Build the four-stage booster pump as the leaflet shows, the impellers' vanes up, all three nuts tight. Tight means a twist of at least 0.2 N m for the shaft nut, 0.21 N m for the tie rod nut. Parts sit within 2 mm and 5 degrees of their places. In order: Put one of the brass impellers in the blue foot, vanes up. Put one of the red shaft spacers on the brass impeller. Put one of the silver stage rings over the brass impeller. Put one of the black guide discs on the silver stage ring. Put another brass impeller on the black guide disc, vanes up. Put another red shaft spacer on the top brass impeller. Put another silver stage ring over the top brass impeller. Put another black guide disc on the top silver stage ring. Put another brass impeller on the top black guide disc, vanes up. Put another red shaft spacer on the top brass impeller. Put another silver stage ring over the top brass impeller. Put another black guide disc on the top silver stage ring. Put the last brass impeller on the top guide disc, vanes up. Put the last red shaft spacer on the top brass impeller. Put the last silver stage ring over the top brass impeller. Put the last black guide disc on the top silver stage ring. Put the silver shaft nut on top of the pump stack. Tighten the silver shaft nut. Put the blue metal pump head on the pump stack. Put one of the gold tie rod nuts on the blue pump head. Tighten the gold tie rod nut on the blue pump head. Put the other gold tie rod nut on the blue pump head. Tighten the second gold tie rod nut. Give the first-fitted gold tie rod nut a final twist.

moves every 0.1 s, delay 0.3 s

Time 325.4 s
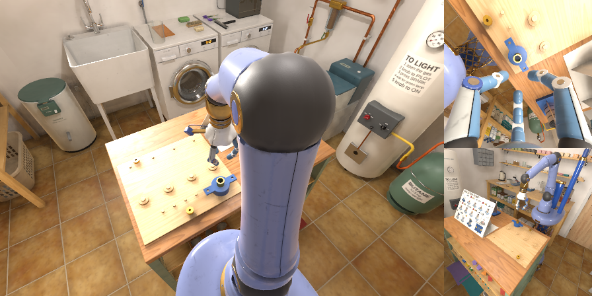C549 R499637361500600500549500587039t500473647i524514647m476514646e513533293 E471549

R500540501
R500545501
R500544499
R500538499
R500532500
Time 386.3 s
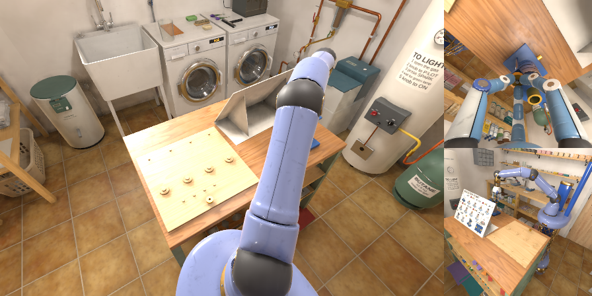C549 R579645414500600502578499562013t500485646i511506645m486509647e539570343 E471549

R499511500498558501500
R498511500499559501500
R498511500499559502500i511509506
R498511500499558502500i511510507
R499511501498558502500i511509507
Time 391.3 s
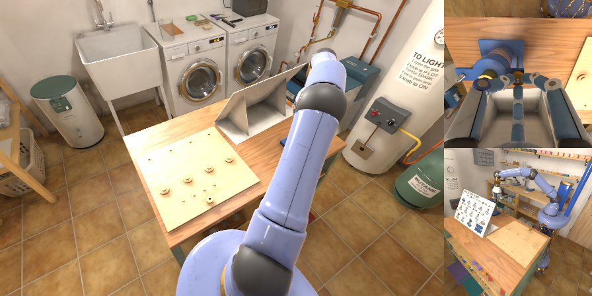C549 R579645413500600501402500518014t500485646i514507646m487508646e548569339 E471549

R500509500499558501500
R500509500499558501500i499501501
R500509500499558501500
R499509500499558501500t500498501m500499501
R499509500499559501500
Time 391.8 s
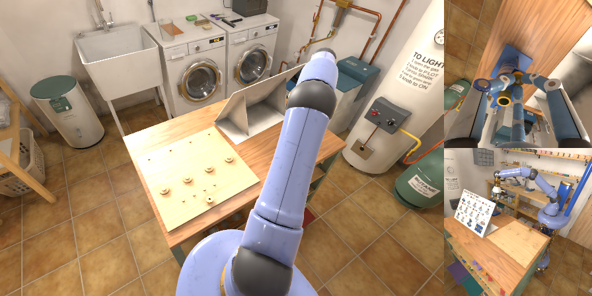C549 R579645413501600501465499594014t500486646i513507646m487508646e543569341 E471549

R499510500499559501500
R499510501499558501500
R499510500499558501500t500498501
R499510500499558501500i498501501
R498510501499558501500t500498501i498502501m500498501
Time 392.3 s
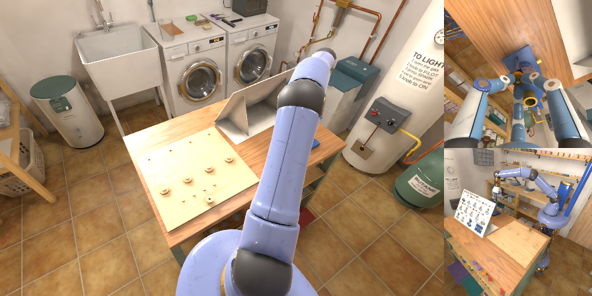C549 R579645413501600501564499577014t500486647i513507647m487508646e539570343 E471549

R498510501499558501500
R498510501499559501500
R498510501500559501500
R498510501500558501500t500498500
R498511501500558502500i498502500
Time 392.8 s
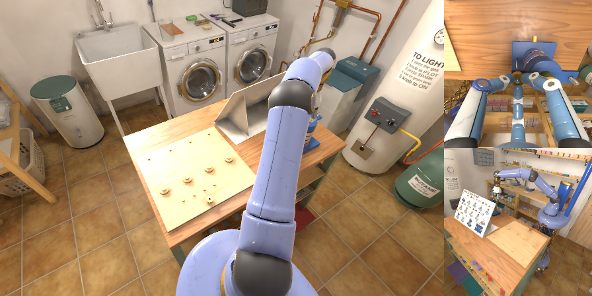C549 R579645413501600500599499484014t500485647i513507647m487508647e535572346 E471549

R498511502499558502500t500499500e491510507
R498511502499558501500i498503500e490510508
R498510502499555501500t500501500e491509506
R498510502500536501500
Rt500501500
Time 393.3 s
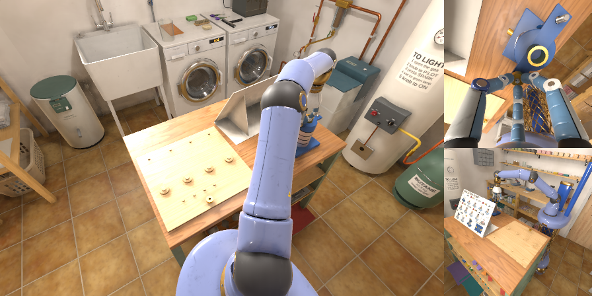C549 R579645413501600500536500407015t500483647i514507647m487508646e531574348 E471549

hold
Rt500502499
R499508502t500499499i500505500m496500501
R499497502t500492499i505509500m489504501
R498484501t500490500i507509501m487505502
R491469495500495500500i507504500m491504500
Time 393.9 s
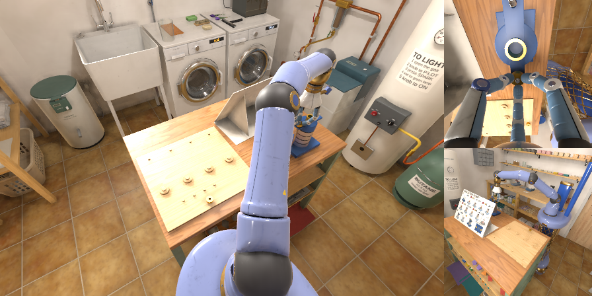C549 R579645413501600500495500400015t500484647i514507646m488507646e530575349 E471549

R482465488500488500500t500498500i504499500m499502499
R471476481500478500500t500501500i501497500
R462491475500471500500
R456499471500467500500m501500500
R454502469500466499500
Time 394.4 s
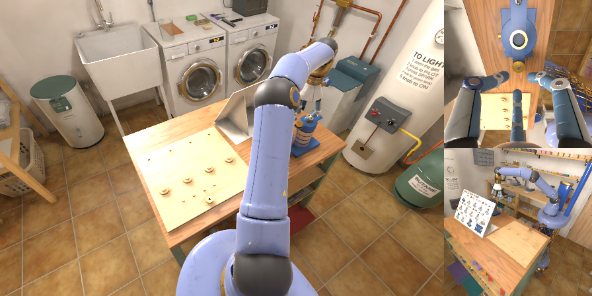C549 R574634410500600500507500400035t500475646i521514647m478512647e524565343 E471549

R455502469499465499500
R455502469499465500500
R455502470499466500500
R455502470499466500500
R454502470499466500500
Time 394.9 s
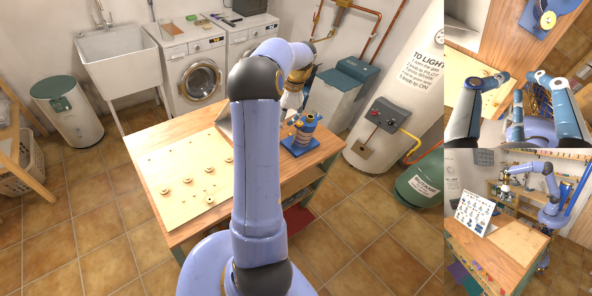C549 R551634395501600501562500422033t500476646i521512647m479512646e511547324 E471549

R455502470499466500500
R455501470499466500500
R455501470499466500500
R455502470499466500500
R455502469499467500500
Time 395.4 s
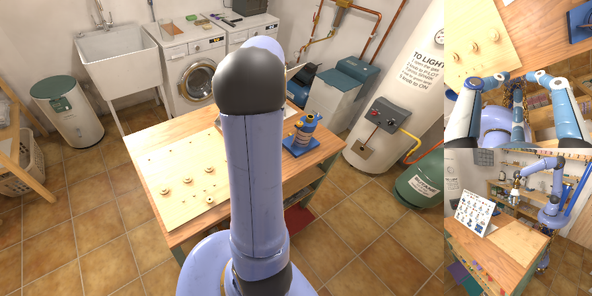C549 R527635379501600501596500473033t500476646i521512647m479512646e508537305 E471549

R455502470499467500500
R455502470499466500500
R455502470499466501500
R455502470499467501500
R455502470499467501500
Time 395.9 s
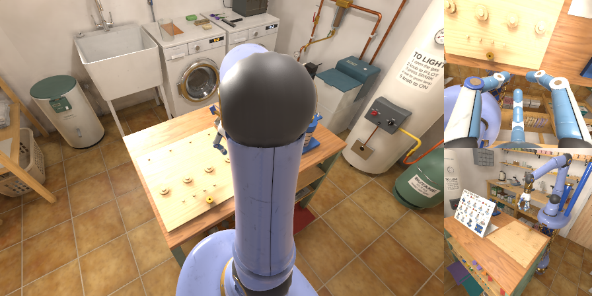C549 R503636363501600501594499534032t500476646i521512647m479512646e510533291 E471549

R455502470499466500500
R455502470499466500500
R455502469499467501500
R455502470499467501500
R457502471499468501500
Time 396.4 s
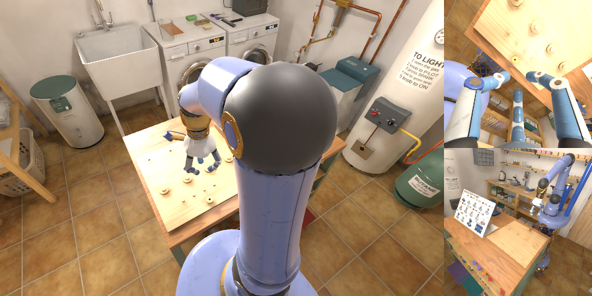C549 R480637348501600501557499582032t500476646i521512647m479512646e510532285 E471549

R464502476499473501500
R474501483499480501500
R487500491499490501500
R495500497
R500500500500500500500
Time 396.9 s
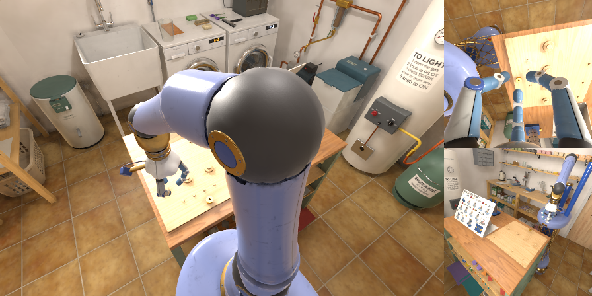C549 R459638334501600501505499600032t500476646i521512647m479512646e507532284 E471549

R500500501500500500500
R500500500 B500499500
B500493500
B499482500
B499470500
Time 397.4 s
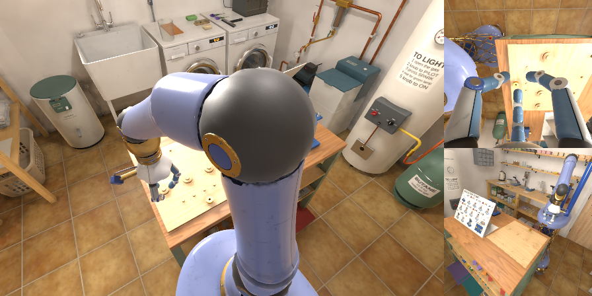C549 R456638332501600500499500600032t500476646i521512647m479512646e506532285 E471549

B499461500
B498454500
B498452500
B498454500
B499460500
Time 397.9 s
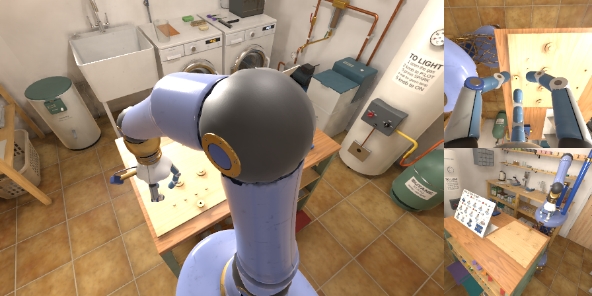C549 R457638332501600500500500600032t500476646i521512647m479512646e509532285 E471549

B499468500
B499480500
hold
hold
hold
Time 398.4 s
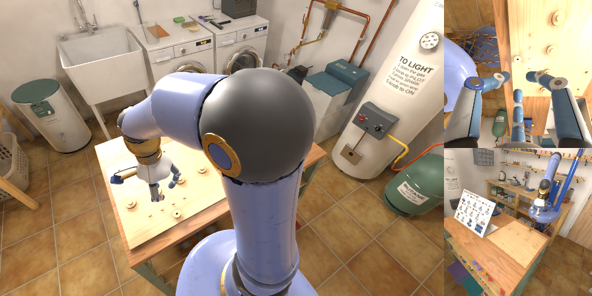C549 R456638332500600500500500600032t500476646i521512647m479512646e506532284 E471549

hold
hold
hold
hold
hold
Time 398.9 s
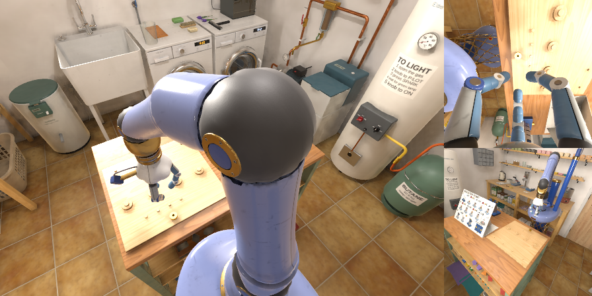C549 R456638332500600500500500600032t500476646i521512647m479512646e506532284 E471549

R500513500t500499500i501500500m499501500
R500527500
R500540501
R500547501500499501500
R500548500i501500500
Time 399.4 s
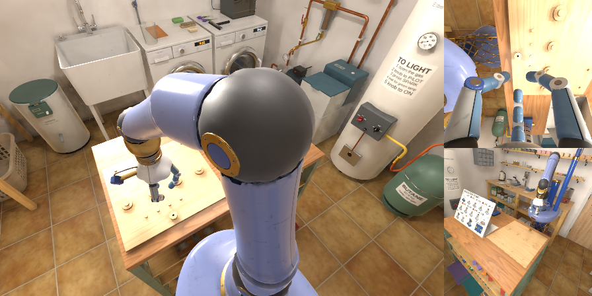C549 R456642332501600500500500600033t500475646i521512647m479513646e503533287 E471549

R500545500
R500540500
R500536500
R500531500
R501525500
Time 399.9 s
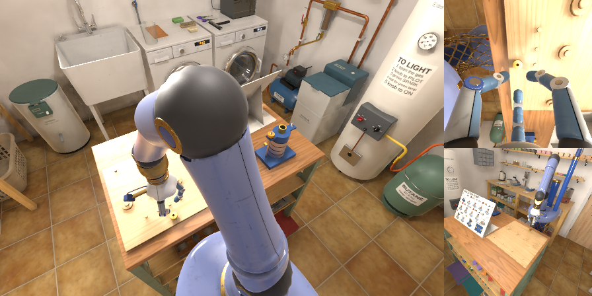C549 R457665332500600499499501600035t500475646i522512647m478513646e490539298 E471549

R500515500
hold
hold
hold
hold
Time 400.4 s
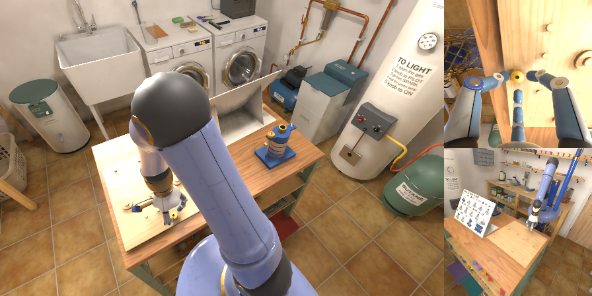C549 R457678332500600500499500600035t500475646i522512647m478513646e483544303 E471549

R502506499
R503512499
R502513500
R501510500
R500506500
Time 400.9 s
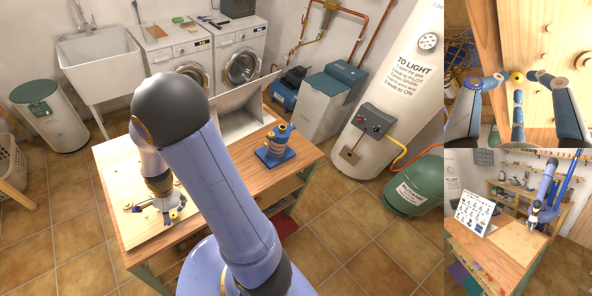C549 R457680332500600500499500600035t500475646i522512647m478513646e482545305 E471549

hold
hold
hold
hold
Rt500502500i497499500m502498500
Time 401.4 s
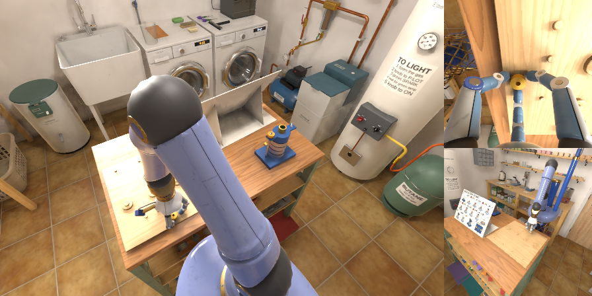C549 R457683332500600500499500600035t500475646i522512647m478513646e480547307 E471549

Rt500505500i495497500m504497500
hold
Rt500505500i495497500m504498500
Rt500505500i495497500m504498500
Rt500499500i499500499m504498500
Rt500502499i496498498m502499499
Rt500506498i492495496m506497497
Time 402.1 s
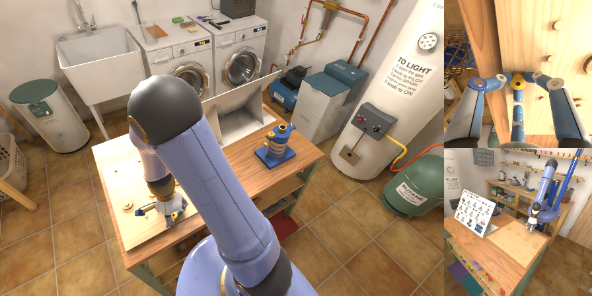C549 R457683332500600500499500600024t500480647i517510648m482510647e480547307 E471549

R500499500t500507497i491495496m506496496
R500494500
R500488500
R501479500t500505498i492494496
R501471500
R504460502
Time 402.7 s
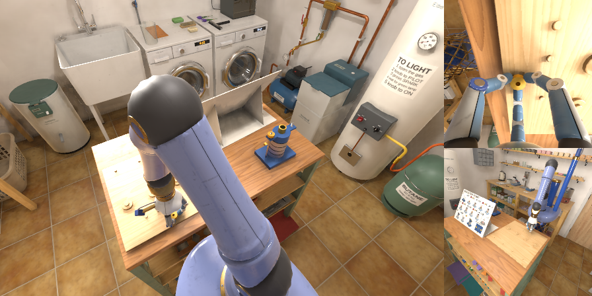C549 R457682332500600500499500600022t500481646i516510647m483509646e482545305 E471549

R508452505t500506498m508497497
R515451511t500507497i491494495m508496496
R523454516t500508497i490493495m509495496
R531463522
R537471526
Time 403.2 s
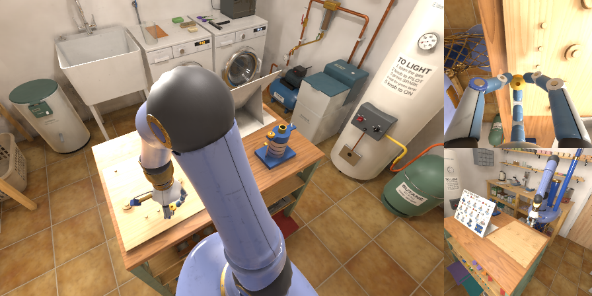C549 R460663333499600500499500600022t500481646i517509647m483509646e496536294 E471549

R541480530500500499500
R543486531
R545490532
R545491532
R545491532
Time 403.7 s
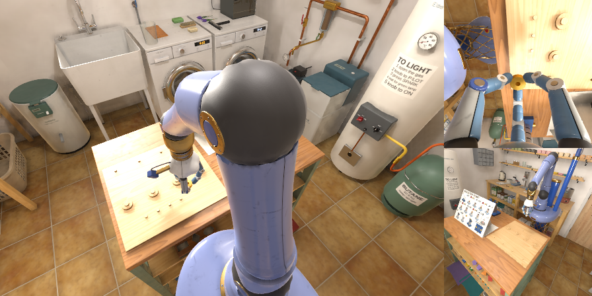C549 R477647346499600500499500600022t500481646i516509647m483509646e508533290 E471549

R545491532
R545492531
R545492531
R544491531
R544491532
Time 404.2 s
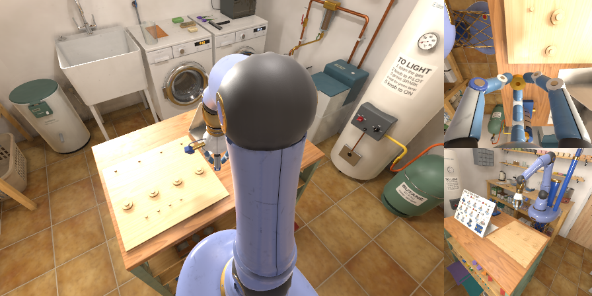C549 R501642362499600499499501600022t500481647i516509647m483509646e510534296 E471549

R545491531i491493496m508497497
R544491531501500500500i490493495
R544491531m509496497
R544492531t500507497i490493495m507496497
R544492531t500508497m508495497
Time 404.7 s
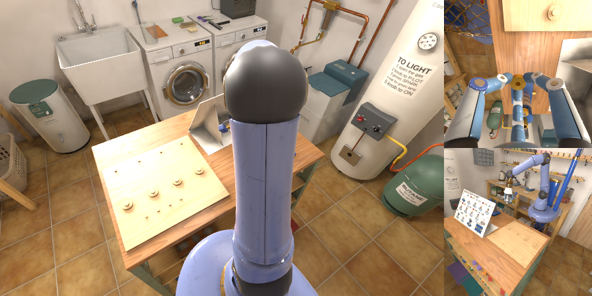C549 R524637378500600499499501600022t500481646i517509647m484509646e512538308 E471549

R544491531m508495496
R544491531
R544491531
R544492531
R542492529
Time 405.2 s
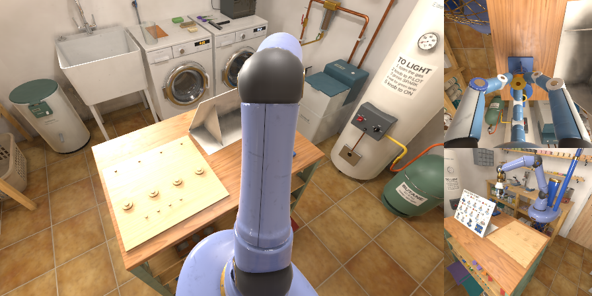C549 R547633394499600499499501600022t500481647i517509647m484509646e520547324 E471549

R535493524
R526495518
R514497510
hold
hold
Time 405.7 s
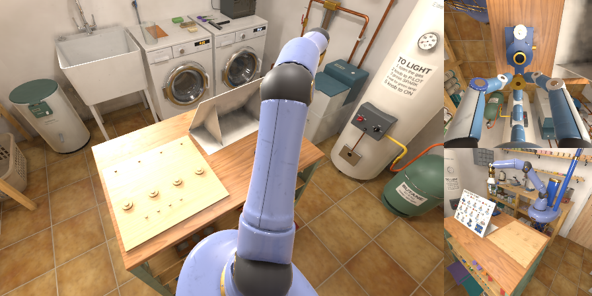C549 R568629409499600499499501600022t500481647i517509647m484509646e532561338 E471549

hold
R501505501
R501511503
R502514503
R502513503
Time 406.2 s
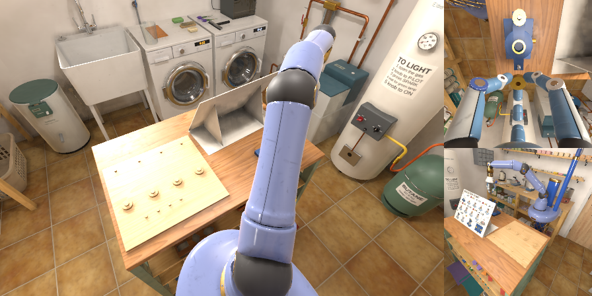C549 R570628410500600500499500600022t500481647i517509647m484509646e533562339 E471549

R501508501
Rt500506497i493495496m505498498
hold
Ri492495496
hold
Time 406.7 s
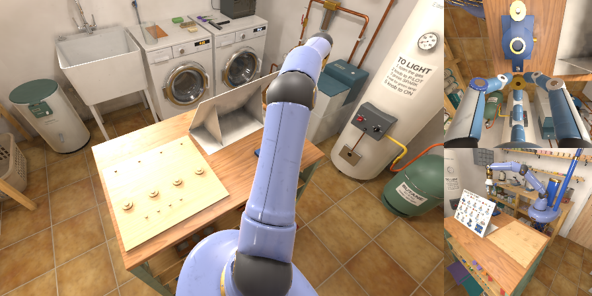C549 R571634412500600500499500600022t500481647i517509647m484509646e533564340 E471549

R500499500
hold
R500498500
hold
hold
hold
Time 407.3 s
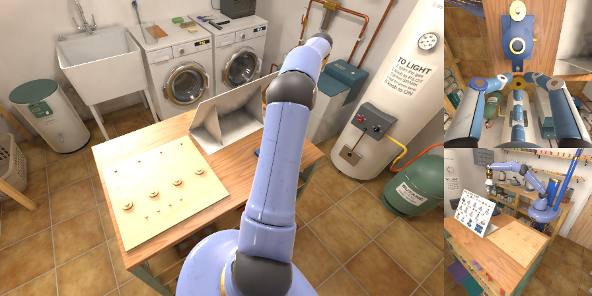C549 R571634412500600500499500600022t500481646i517510647m484510646e533564340 E471549

R501509500
R501517500
R500519500
R500515500
R500509499
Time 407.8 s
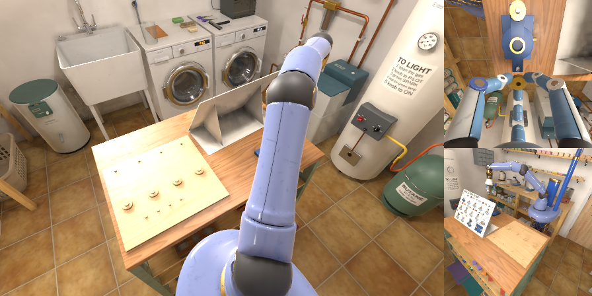C549 R571636412500600500499500600022t500481646i517510647m484510646e533565341 E471549

hold
hold
hold
R500501500
R500503500
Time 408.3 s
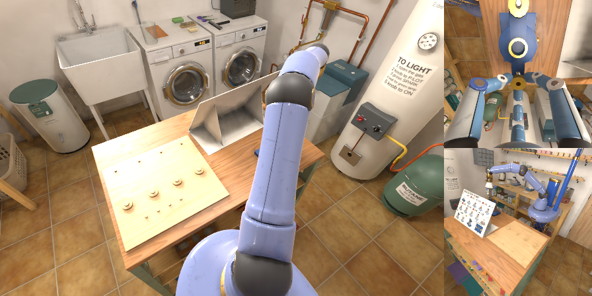C549 R571641411500600500499500600022t500481646i517510647m484510646e533565341 E471549

R500505500
R500506500
R500506500
R500505500
R500505500
R500506500
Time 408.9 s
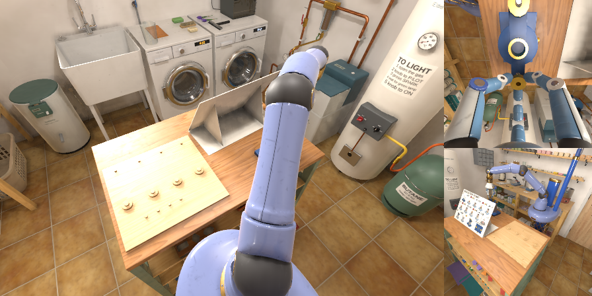C549 R571644411500600500499500600022t500481646i517510647m484510646e533566341 E471549

R500506500
R500505500
R500504500
Ri490494496m506497498
R500500500t501507497i489493495m508496496
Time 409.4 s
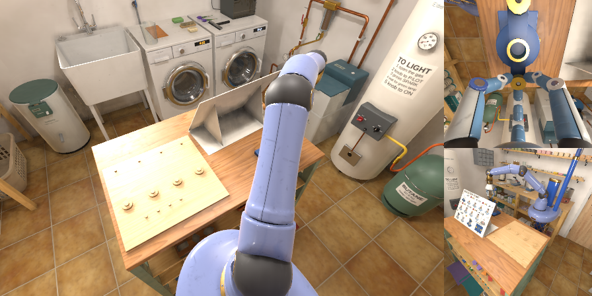C549 R571647412500600500499500600022t500481646i517510647m484510646e533567342 E471549

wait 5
Rt500506497i491495496m507497497
Rt500502499i497498499m503499499
Rt500499500i501500500m499500500
Rt500499500i501500500m499501500
Rt500498500i501501500m498501500
hold
R500499500
R500496500
R500492500
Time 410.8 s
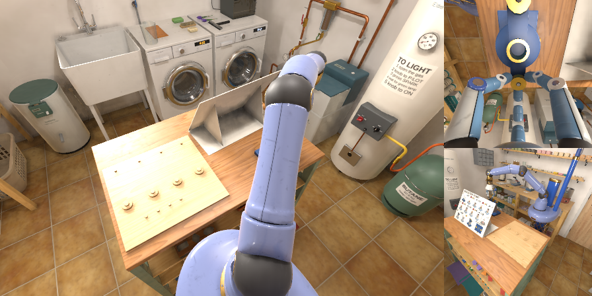C549 R571647412500600500499500600027t500479646i519511647m482511646e533567342 E471549

R500489500i501500500
R500490500501498500500
R500494500500484500500t500499500
R500497499500467499500
R500500500500458500500
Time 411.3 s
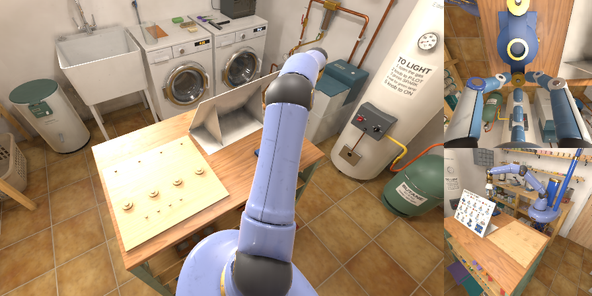C549 R571643412500600500498500600028t500479646i519511647m481511646e533565341 E471549

R500500500500456500500
R501500500500456500500m499500500
R500499500501455500500
R500499500501455500500
R500499500501457499500
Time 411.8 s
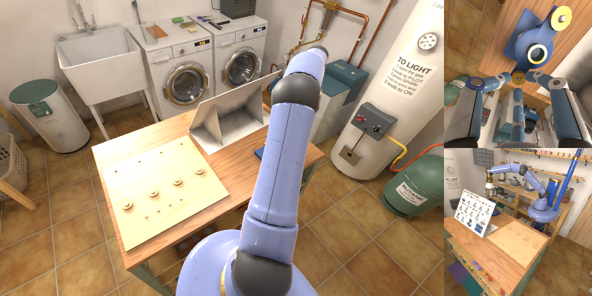C549 R571643412500600500434500575029t500478646i520511647m481511646e537565340 E471549

R500500500500472499500
R500500500500489500500
hold
hold
hold
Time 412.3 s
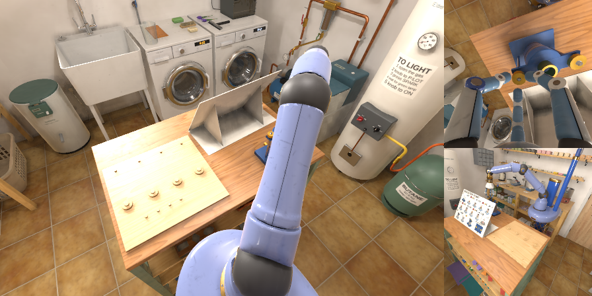C549 R571643412500600500403500526029t500478646i520511647m480511646e539564338 E471549

hold
R499500499
hold
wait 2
R500500500500477500500t500501500i497499499m501500500
R499500501500454499500t500504500i494497499m504498500
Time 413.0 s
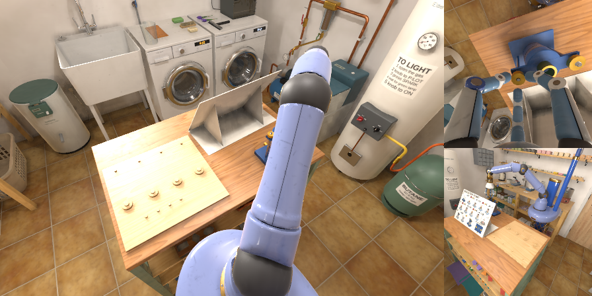C549 R571643411500600501404500526029t500478646i520511647m480511646e539564338 E471549

R500500501500444499500t500504501
R500500500500447500500t500504500i496498500m504498500
R500500500500465500500t500504500i498499500m504498500
R500499500t500503499i497498499m504498499
Rt500501500i499499500m501499500
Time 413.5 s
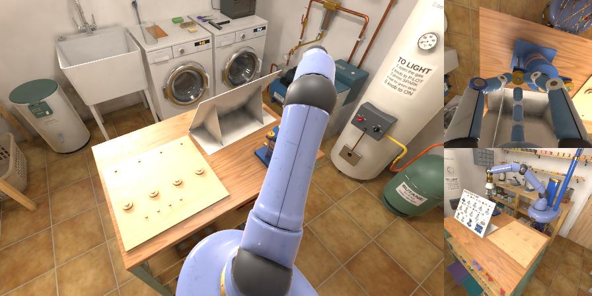C549 R571643412500600500410500457020t500482647i514508646m484509646e543564337 E471549

Rt500501499i498499499m502499499
R501501500t500501501i500500501m500500501
R500506500t500502500i497499499m503499499
R500511500500504500500t500505498i493496497m507496497
R500510500500523500500t500499500i501501501m500500501
R500508500500544501500t500498501i505503503
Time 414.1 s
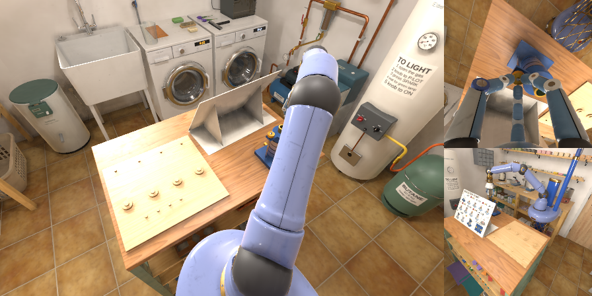C549 R571643412500600500415500447013t500485646i512507646m487507646e543564337 E471549

R500508499499555501500t500497502i507504504
R500508499499558501500i508505504m498499501
R500508499498559501500t500497502i509506504
R500508499498559501500t500496502i510506505m497499501
R499508500499558501500t500496503i510506505e487504508
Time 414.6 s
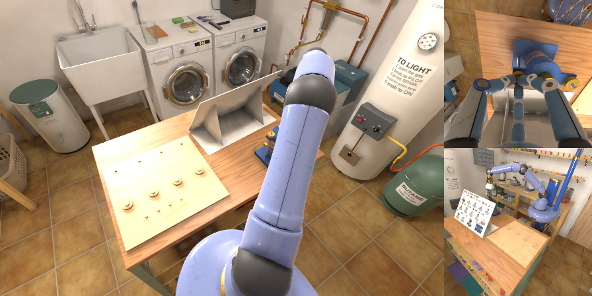C549 R571644412500600501400500506008t500487645i508504644m489508646e540564338 E471549

R499509500499558501500t500495503i510506506
R498509500499558501500t500494503i511507506
R498509500499558501500i511508506m501500500
R498509501499558501500t500493503i512508506
R498509501499559501500i513509506
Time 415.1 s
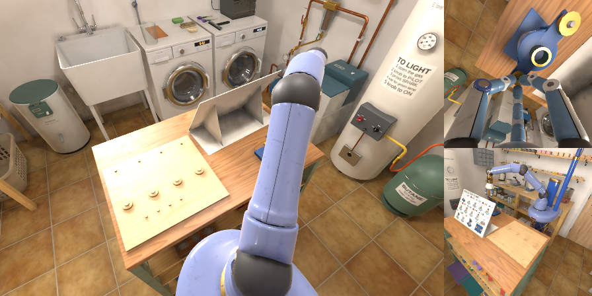C549 R571644412500600501455499589010t500488646i510505644m486507647e535565341 E471549

R498509501499559501500t500492503
R498509501499558501500i514510507
R498510502499558501500
R499510502499558500500t500495502i515511507
R499509501499559500500t500503499i516512507
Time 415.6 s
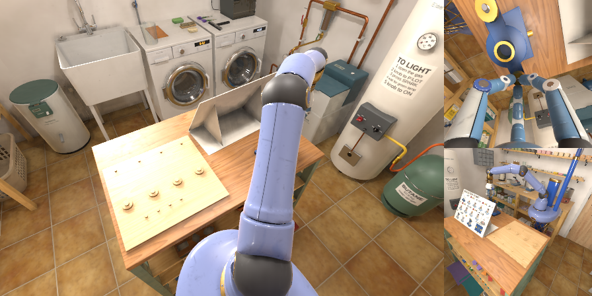C549 R571644412500600500554500584011t500486646i510505645m487507647e530567343 E471549

R499510501499559501500t500505498i516513508e487509507
R499510501499558501500t500505498i517514508m500499499
R499510502499558501500m500498499
R500510501499558501500i518514508
R500510501499558501500i519514509
